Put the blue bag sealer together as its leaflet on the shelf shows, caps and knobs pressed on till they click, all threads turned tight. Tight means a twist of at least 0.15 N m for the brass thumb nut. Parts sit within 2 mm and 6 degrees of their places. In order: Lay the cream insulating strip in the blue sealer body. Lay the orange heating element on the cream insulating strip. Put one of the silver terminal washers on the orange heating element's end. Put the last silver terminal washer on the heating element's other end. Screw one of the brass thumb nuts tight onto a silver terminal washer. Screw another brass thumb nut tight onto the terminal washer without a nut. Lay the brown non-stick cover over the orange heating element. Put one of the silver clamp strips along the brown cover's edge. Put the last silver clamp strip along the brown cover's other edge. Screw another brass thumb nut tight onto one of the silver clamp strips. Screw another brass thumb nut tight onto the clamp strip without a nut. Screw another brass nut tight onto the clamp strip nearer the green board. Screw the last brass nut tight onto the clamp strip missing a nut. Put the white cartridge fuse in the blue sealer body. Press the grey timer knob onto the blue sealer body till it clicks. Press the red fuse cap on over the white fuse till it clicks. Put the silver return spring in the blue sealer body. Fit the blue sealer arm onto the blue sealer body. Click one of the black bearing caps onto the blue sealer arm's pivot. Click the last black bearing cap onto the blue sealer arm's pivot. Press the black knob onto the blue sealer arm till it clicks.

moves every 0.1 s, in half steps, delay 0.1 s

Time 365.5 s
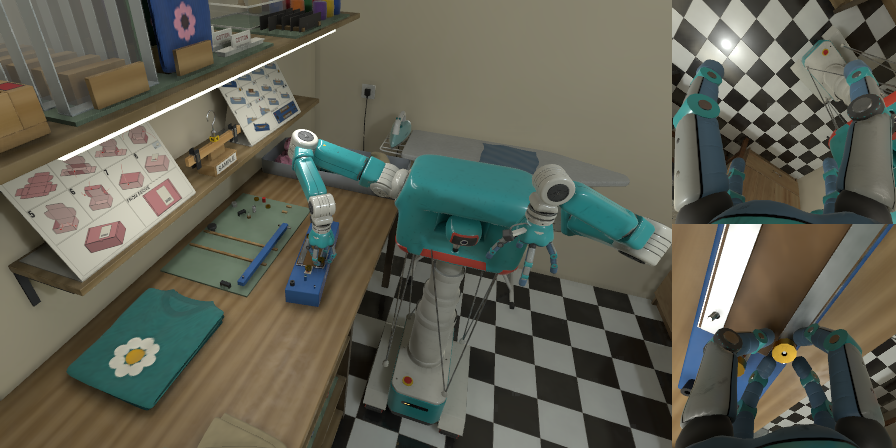C536 R497717501501600502591500459030t500478623i522500623m500522623r479500623e477646568 L618653430500600500405500532126t500573623i573500623m500427623r427500623e683632429

Rt500499500
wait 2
R502490501t500498500i502500500m500502500r498500500
R501484503
R499476502
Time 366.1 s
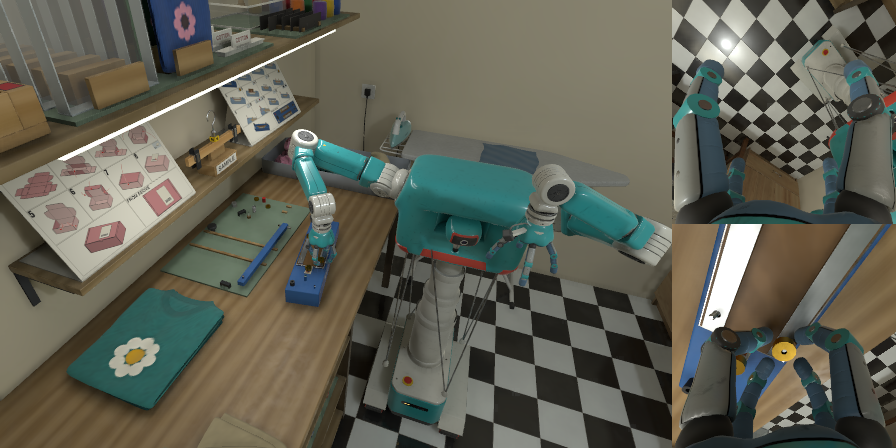C536 R497715501501600502591500459033t500476623i523500623m500523623r477500623e477646568 L618653430500600500405500532126t500573623i573500623m500427623r427500623e683632429

R495472502500494500500t500501500m500500499
R475480504500468500500t500501500m500499500
R449490506500440500500
R431496510500418500500e500526521
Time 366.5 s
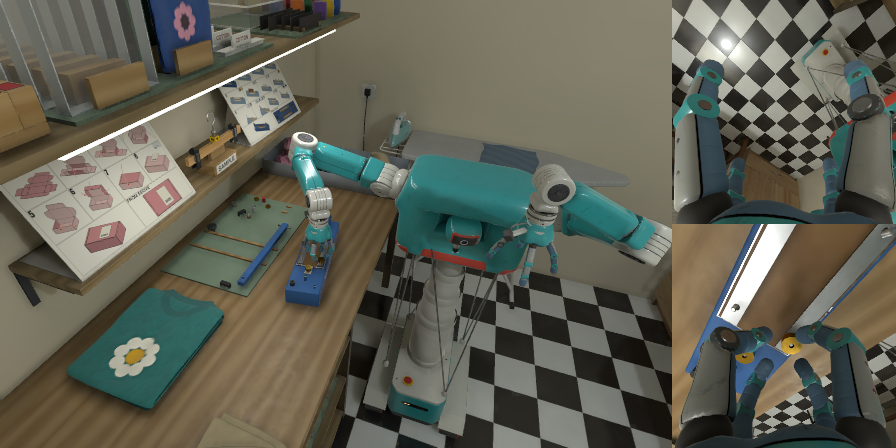C536 R493711502501600502597500475034t500477623i524500623m500524623r476500623e477650571 L618653430500600500405500532126t500573623i573500623m500427623r427500623e683632429

R423496512500408500500r501500500
R418496512500404500500
R419496510500402500500
R419496510501400503500
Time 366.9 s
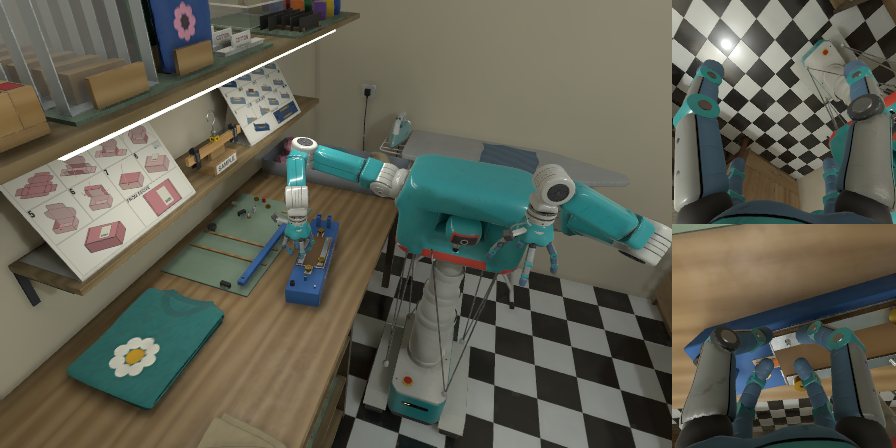C536 R476711503501600502590498543033t500477623i524500623m500523623r476500623e477656575 L618653430500600500405500532126t500573623i573500623m500427623r427500623e683632429

R419494510501400503500
R419494510500402500500
R421496511500402500500e499490493
R421496511500400500500
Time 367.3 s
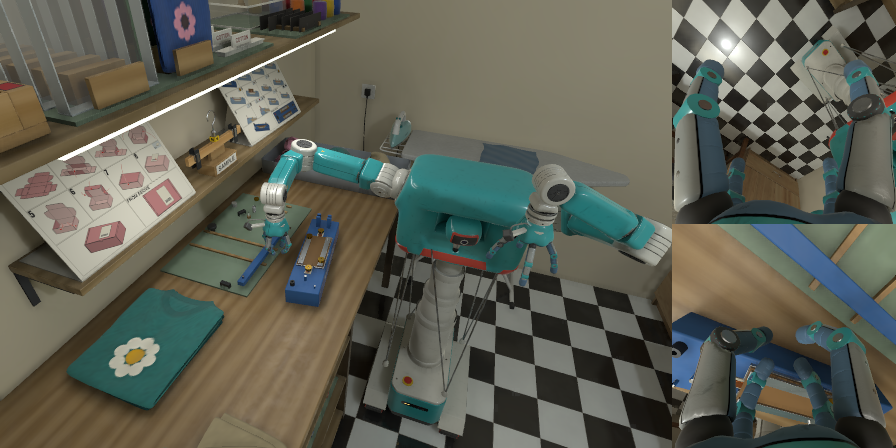C536 R458710505500600502538498592033t500477623i524500623m500523623r477500623e476658575 L618653430500600500405500532126t500573623i573500623m500427623r427500623e683632429

R421494511500400500500
R423494508499404502500
R427496508499410502500
R439496507500422500500
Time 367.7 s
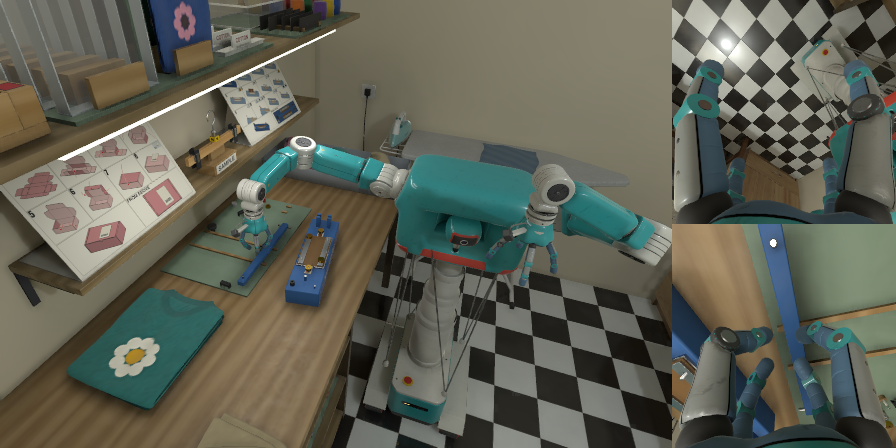C536 R441710507500600501467499594033t500477623i524500623m500523623r477500623e476653571 L618653430500600500405500532126t500573623i573500623m500427623r427500623e683632429

R449494506500438500500
R456496505499448502500
R468500505500456500500
R477500504502468501500
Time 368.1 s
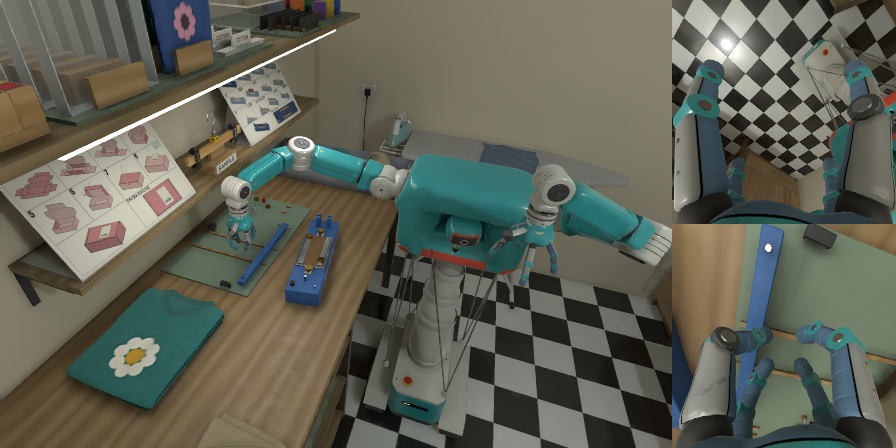C536 R430709508499600500432500573033t500477623i524500623m500523623r477500623e475652566 L618653430500600500405500532126t500573623i573500623m500427623r427500623e683632429

R490498501502484501500
R499498502
R499496502
hold
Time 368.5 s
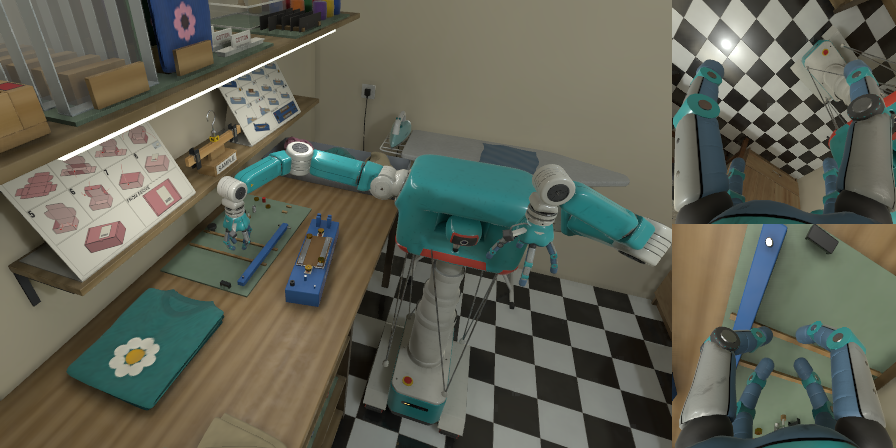C536 R427709508499600501422499562033t500477623i524500623m500523623r477500623e474656564 L618653430500600500405500532126t500573623i573500623m500427623r427500623e683632429

hold
B499500500
B493500500
B481500500
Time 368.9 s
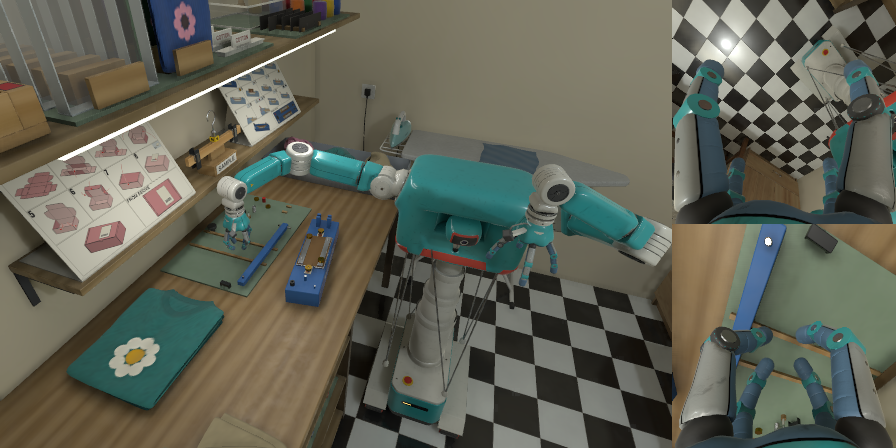C536 R427709509499600501422499562033t500477623i524500623m500523623r477500623e474656564 L618653430500600500405500531126t500573623i573500623m500427623r427500623e683632429

B468500497
B457501492
B448502492
B442502492
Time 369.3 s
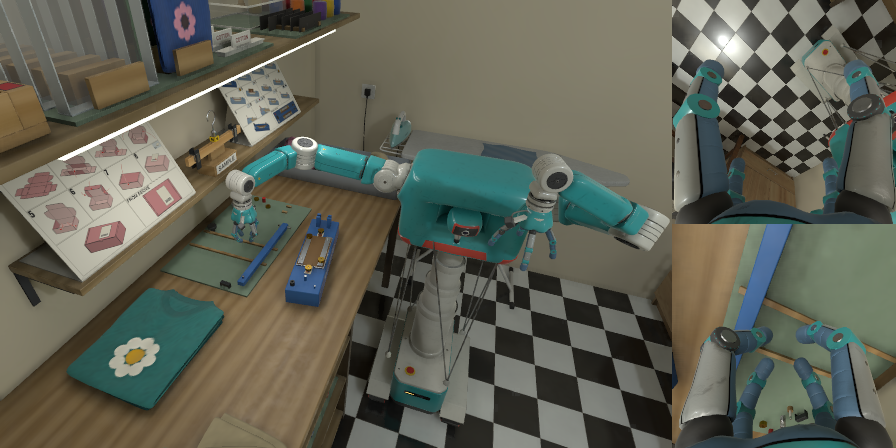C536 R432709522499600501421499561033t500477623i524500623m500523623r477500623e477656575 L624653446500600500405500531126t500573623i573500623m500427623r427500623e689632443

B440502494
B441502495
B445502496
B452502496
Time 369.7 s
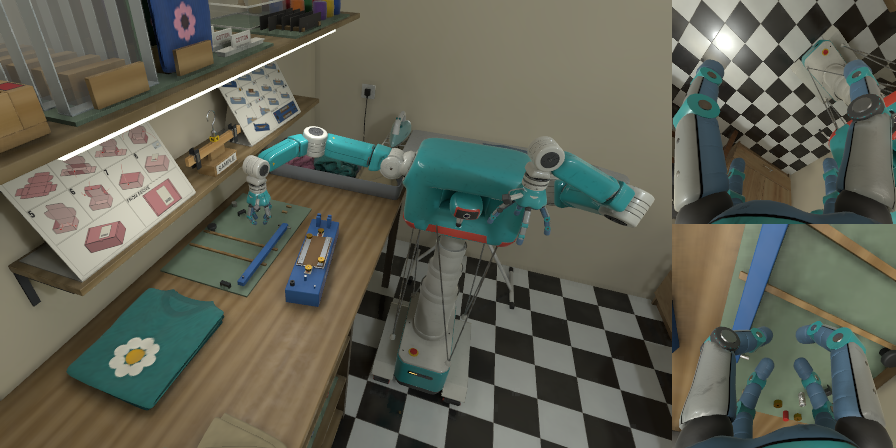C536 R440709548499600501421499562033t500477623i524500623m500523623r477500623e485656601 L631653471500600500405500531126t500573623i573500623m500427623r427500623e696632467

B461502497
B473502499
B487502500
R500500496500498500500
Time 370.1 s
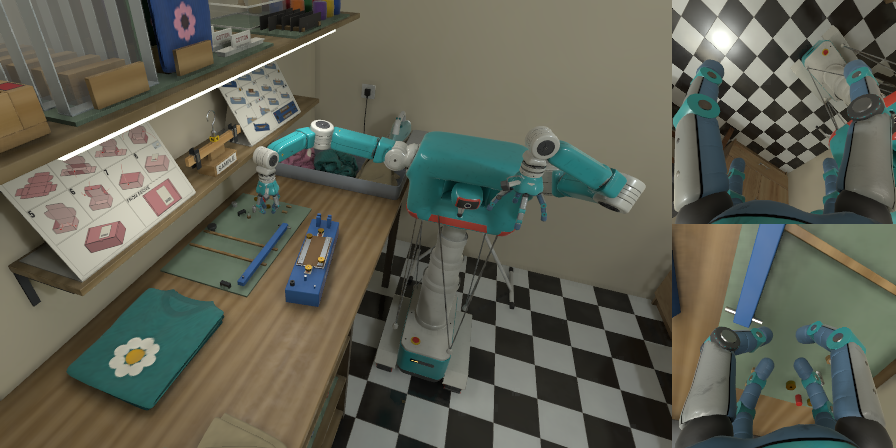C536 R445709564499600500422499562033t500477623i524500623m500523623r477500623e491656618 L635653485500600500405500532126t500573623i573500623m500427623r427500623e700632482

R498500495
hold
hold
hold
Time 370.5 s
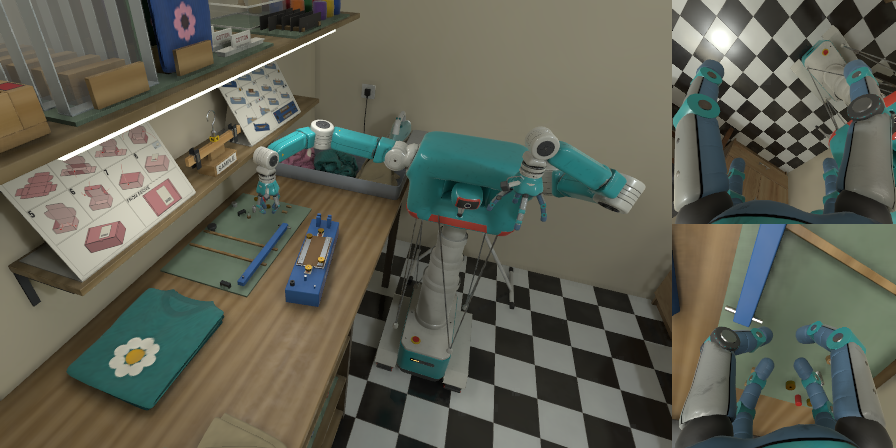C536 R445709564499600500421499562033t500477623i524500623m500523623r477500623e491656619 L635653485500600500405500532126t500573623i573500623m500427623r427500623e701632483

hold
B500500500
Re498526504
Re495550502
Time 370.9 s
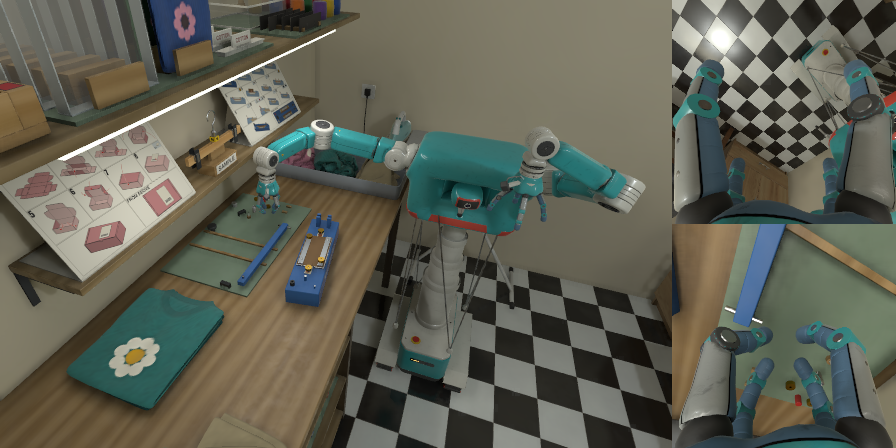C536 R445709563499600500421499562033t500477623i524500623m500523623r477500623e491656619 L635653485500600500405500532126t500573623i573500623m500427623r427500623e701632483

Re493560496
Re496560495 Le501502498
Re497556489
Re500560484
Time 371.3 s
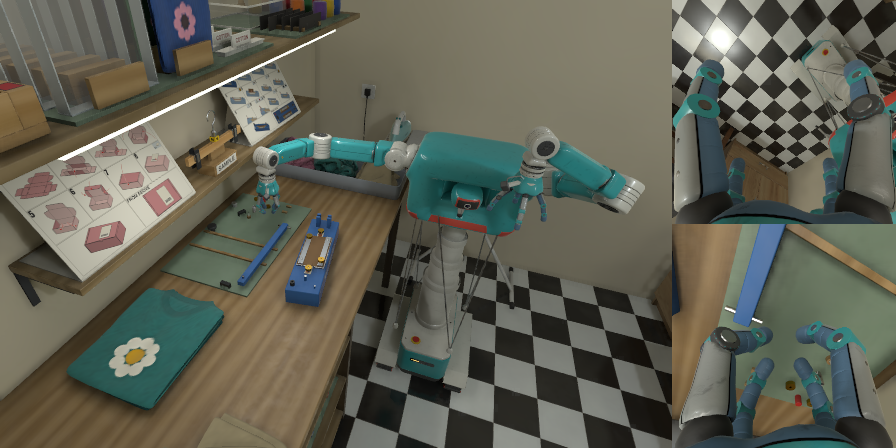C536 R445709563499600500421499562033t500477623i524500623m500523623r477500623e490668619 L635653484500600500405500532126t500573623i573500623m500427623r427500623e700633483

R502500501e501554482
R502500501e500528488
hold
hold
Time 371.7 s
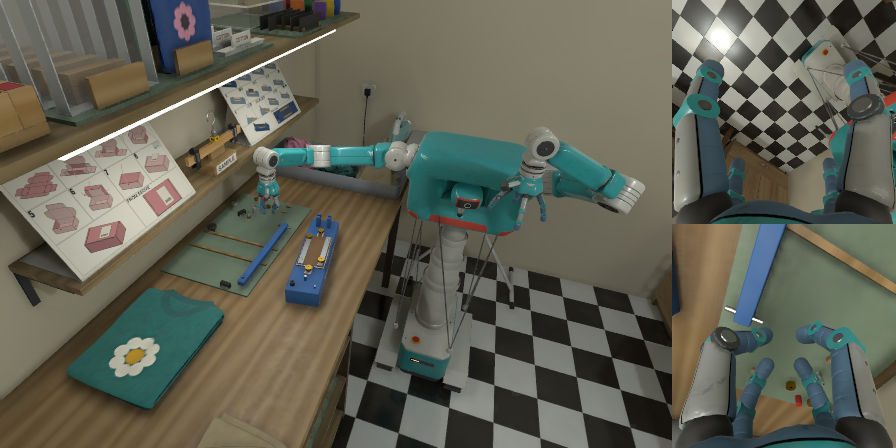C536 R445709563499600500421499562033t500477623i524500623m500523623r477500623e490678616 L635653484500600500405500532126t500573623i573500623m500427623r427500623e700633483

hold
hold
R497508519e502494517
R492520539e505484537
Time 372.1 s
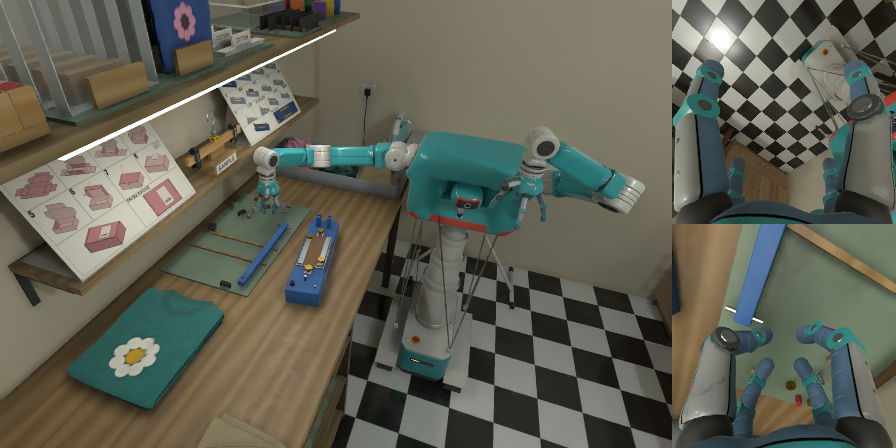C536 R445709563499600500421499562033t500477623i524500623m500523623r477500623e490678616 L635653484500600500405500532126t500573623i573500623m500427623r427500623e700633483

R487530561e509478553
R482534574
R480524585502502508500
R479512591506502517500
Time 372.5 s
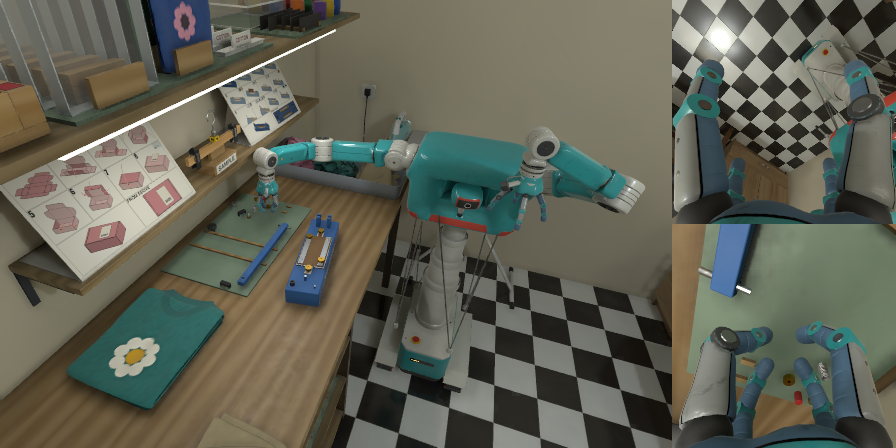C536 R442716575499600500421499561033t500477623i524500623m500523623r477500623e492675626 L635653485500600500405500532126t500573623i573500623m500427623r427500623e700633483

R479502591508500523500
R482498586510500524500
R483498575509500521500
R487498561506500517500e525516541
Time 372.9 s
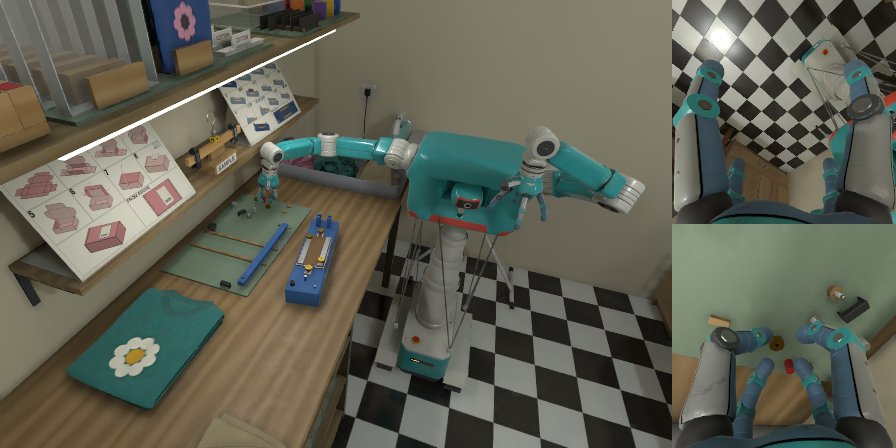C536 R436718596482598506423482561033t500477623i524500623m500523623r477500623e498676641 L635653485500600500405500532126t500573623i573500623m500427623r427500623e700633483

R492498544505500512500
R495498529504500509500
R497498514
hold
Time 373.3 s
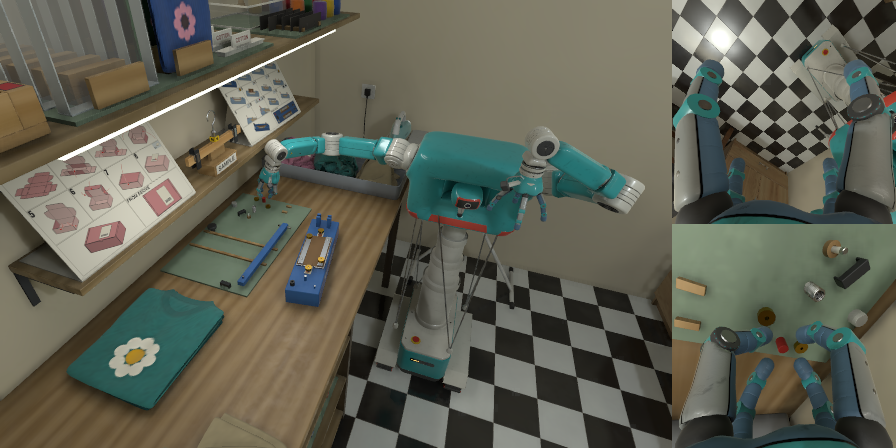C536 R434718605473596509425473561033t500477623i524500623m500523623r477500623e502678648 L635653485500600500405500532126t500573623i573500623m500427623r427500623e700633483

hold
hold
R503502499
R504508497
